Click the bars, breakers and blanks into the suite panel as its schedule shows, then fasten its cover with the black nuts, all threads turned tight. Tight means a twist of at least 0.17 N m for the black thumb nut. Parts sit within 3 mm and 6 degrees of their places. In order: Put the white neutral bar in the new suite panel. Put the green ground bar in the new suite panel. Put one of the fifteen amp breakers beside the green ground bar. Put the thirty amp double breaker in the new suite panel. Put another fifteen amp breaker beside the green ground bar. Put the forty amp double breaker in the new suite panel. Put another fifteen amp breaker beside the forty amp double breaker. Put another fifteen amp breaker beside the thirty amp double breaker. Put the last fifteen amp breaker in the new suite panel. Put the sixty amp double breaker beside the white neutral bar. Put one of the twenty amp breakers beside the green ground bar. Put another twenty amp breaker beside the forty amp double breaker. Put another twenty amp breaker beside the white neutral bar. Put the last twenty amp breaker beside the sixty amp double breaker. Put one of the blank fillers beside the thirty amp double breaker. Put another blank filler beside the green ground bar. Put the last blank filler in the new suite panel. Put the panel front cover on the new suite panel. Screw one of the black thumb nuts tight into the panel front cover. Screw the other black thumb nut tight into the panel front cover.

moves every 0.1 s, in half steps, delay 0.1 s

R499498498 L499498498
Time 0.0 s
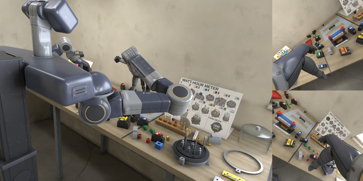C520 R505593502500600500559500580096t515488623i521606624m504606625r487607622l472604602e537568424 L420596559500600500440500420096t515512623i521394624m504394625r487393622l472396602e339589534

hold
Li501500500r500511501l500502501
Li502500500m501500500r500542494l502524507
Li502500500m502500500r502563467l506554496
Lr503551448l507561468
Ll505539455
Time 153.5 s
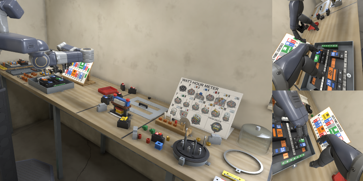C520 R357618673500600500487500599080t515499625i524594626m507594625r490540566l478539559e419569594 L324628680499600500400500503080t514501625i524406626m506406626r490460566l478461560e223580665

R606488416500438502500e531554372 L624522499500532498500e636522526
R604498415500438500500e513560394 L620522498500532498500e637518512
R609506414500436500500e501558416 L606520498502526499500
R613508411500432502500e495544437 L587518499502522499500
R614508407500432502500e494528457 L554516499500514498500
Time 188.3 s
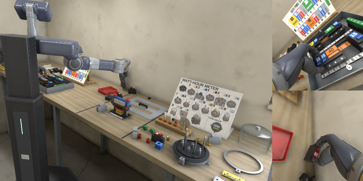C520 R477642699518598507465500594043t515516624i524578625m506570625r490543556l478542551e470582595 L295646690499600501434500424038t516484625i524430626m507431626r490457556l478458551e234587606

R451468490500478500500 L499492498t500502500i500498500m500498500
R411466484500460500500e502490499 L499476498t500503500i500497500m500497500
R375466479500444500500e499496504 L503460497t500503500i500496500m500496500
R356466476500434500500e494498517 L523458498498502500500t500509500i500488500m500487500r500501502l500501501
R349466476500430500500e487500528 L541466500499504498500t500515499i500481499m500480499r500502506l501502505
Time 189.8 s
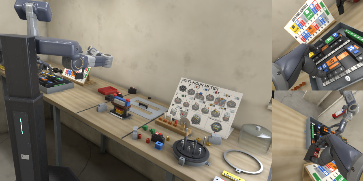C520 R375627685493598518409500459043t515516624i524578625m506570625r490543556l478542551e443581626 L304637690500600500432500426080t515501625i524406625m507405625r490460565l479461559e236581611

R383498481500446500500e374490550
R411498486500460500500
R445498490500474500500
R475498494502486500500
R495498497
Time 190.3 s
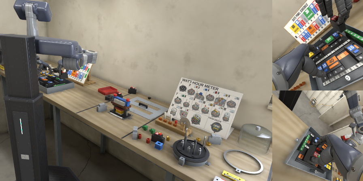C520 R346628681486598512436500423043t515516624i524578625m506570625r490543556l478542551e414579637 L304637690500600500432500426080t515501625i524406625m507405625r490460566l479461559e236581611

R501498496
hold
hold
hold
hold
R503498497
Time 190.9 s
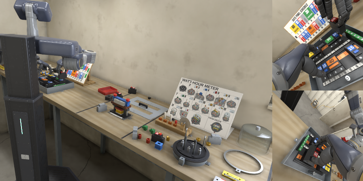C520 R345628680485598512437500422043t515516624i524578625m506570625r490543556l478542551e413579638 L304637690500600500432500426080t515501625i524406625m507405625r490460566l479461559e236581611

R506498493
R506498493
hold
L503498497
hold
L502498499
R503498497
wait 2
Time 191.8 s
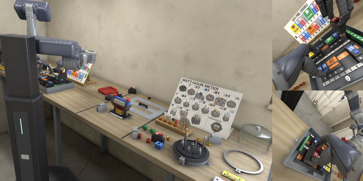C520 R346628680485598512437500422043t515516624i524578625m506570625r489543556l478542551e414579637 L304637690500600500432500426080t515501625i524406625m507405625r490460566l479461559e236581611

R503502497498500501500
R501506496498502501500
R501512496498502501500
R503518497
R503526497
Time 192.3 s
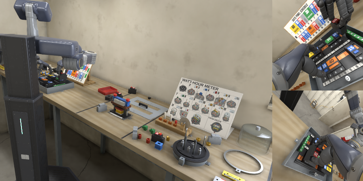C520 R346630680484598510437498423043t515516624i524578625m506570625r490543556l478542551e414581637 L304637690500600500432500426080t515501625i524406625m507405625r490460566l479461559e236581611

R501532496
R501536496
R501538496e495516497
R503538497e492514500
R503534497e492514498
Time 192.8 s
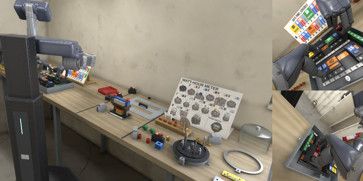C520 R346640680484598510437498423043t515516624i524578625m506570625r489543556l478542551e413585637 L304637690500600500432500426080t515501625i524406625m507405625r490460566l479461559e236581611

R502528499e493514496
R500522498e490510499
R501516496
R503518497
R503526497
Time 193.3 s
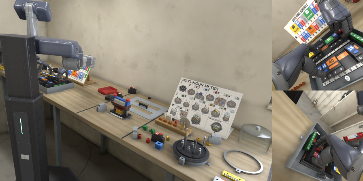C520 R346645680484598511437498423043t514516624i524578625m506570625r489543556l478542551e412588637 L304637689500600500432500426080t515501625i524406625m507405625r490460566l479461559e236581611

R502530499
R502536499
R502536499
R504536499
hold
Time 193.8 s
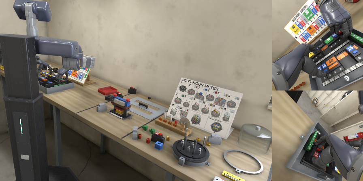C520 R345647679484598512436499423043t513516624i524577625m506570625r490543556l478542551e412589636 L304637689500600500432500426080t515501625i524406625m507405625r490460566l479461559e236581612

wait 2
R504522499
R504508499
R502498500
R502490499
hold
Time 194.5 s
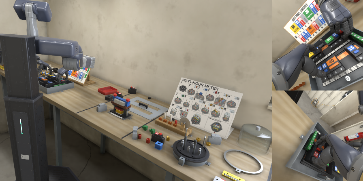C520 R345647680485598511437499423043t514517624i524578626m506570625r490543556l478542551e412589637 L304637690500600500432500426080t515501625i524406625m507405625r490460566l479461559e236582612

R503492497500502502500
hold
R503492497t501520496i499488498
hold
hold
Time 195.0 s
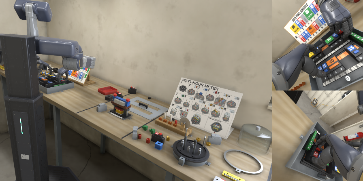C520 R345646680484598510436498423043t515517624i524577625m507571625r489543556l478542551e412589636 L304637690500600500432500426080t515501625i524406625m507405625r490460566l479461559e236581611

R503498497t501521496i499494499m499486495
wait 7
Rt501520496
R501496496t500510499i500497500m500493498
R501494496t500499500i500501500m500500501 L505498497500502500500
Rt500499500i500502500m500502500 L518498501500512500500
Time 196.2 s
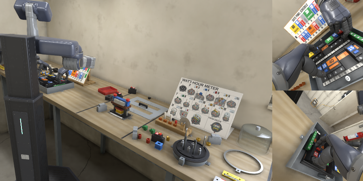C520 R346646680484598510436498423040t514517624i523572625m506572626r490543556l478542551e412589636 L304637690500600500432500426080t515501625i524406625m507405625r490460566l479461559e236581611

R503494497t500498500i500503500m500503500 L540498506500526500500
R503486497t500497500i500504500m500504499 L573500512500548500500
R505474495t500492499i500509500m500511499r500499502l500499501 L601500517500568500500e579522580
R521460489498504500500t501485500i500517501m500517500r500499504l501497503 L614500521500576500500e602516588
R545450478498510500500i500516501m500517500r501497505l501498505 L614498523502576500500e620510586
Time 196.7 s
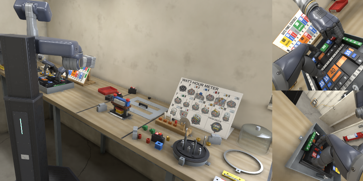C520 R346643679484598510436498423051t514512624i523577625m506578626r490542556l478541551e414588636 L319637693500600499411500454080t515501625i524406625m507405625r490460566l479461559e246585623

R581444459499516498500i500511500r500499506 L599498517502566500500e619504569
R612442440497524495500l500500502 L576498509502552500500e603500549
R629442430495528495500r500501503l500500502 L547496504502532500500e569496528
R634444429495530497500r500500502e629486415 L522498502502516500500
R634450429495530497500r500500502l501500502e615484403 L506500500
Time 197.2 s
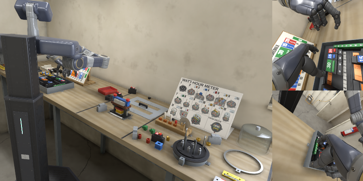C520 R370628668489599511424499436080t515499624i523594626m506595626r490540564l478539557e443584626 L342637697500600500400500507080t516501625i524406625m507405625r490460566l479461559e273586639

R633460431493528496500e599488395
R633476431493528496500l500500502e585496385
R635488431493530496500l500500501e569500381 L498498500
R638496430493530496500e557500374
R636498429493530496500e542500375 L499498498
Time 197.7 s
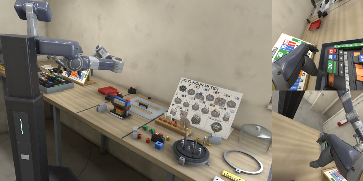C520 R407620649495600508409499459080t515499624i523594626m506595626r490540566l478539559e470582595 L343637698500600500400500509080t516501625i524406625m507405625r490460566l479461559e275586639

R633498431493530496500e526504383
R633498433493528496500e514502390
R630500434492528498500e505496406
R623502436492526498500e500494419
R605498446494522499500e497490439
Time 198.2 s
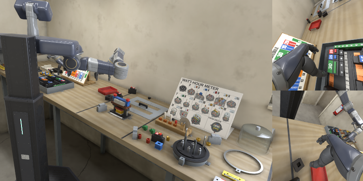C520 R444620631499600503401499486080t515499624i523594626m506595626r490540566l478539559e477582562 L343637698500600500400500509080t516501625i524406625m507405625r490460566l479461559e275586639

R579498458497518497500
R548498475497512497500
R524498487
hold
hold
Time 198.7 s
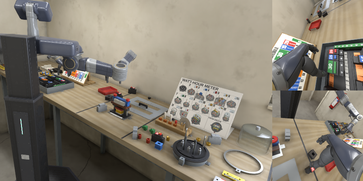C520 R463620621500600500400500501080t515499624i523594626m506595626r490540566l478539559e476581551 L343637698500600500400500509080t516501625i524406625m507405625r490460566l479461559e275586639

hold
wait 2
L497498497
R494498499 L495498497
hold
hold
